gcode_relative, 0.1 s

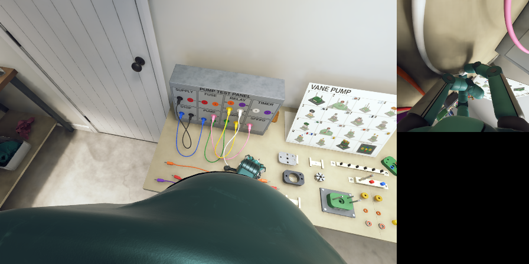R 471 -133 857, 69 -32 -65, 59 -27 76, 20, tips 0 29 107, 10 6 148, -13 7 150. Base. Head 18 61. Camera 92 21 1713, 47 16 -87, 32 -95 0

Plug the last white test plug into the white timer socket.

G91 G1 X0.5 Y0.6 Z4.9 A0.0 B0.0 C0.0 S5.5
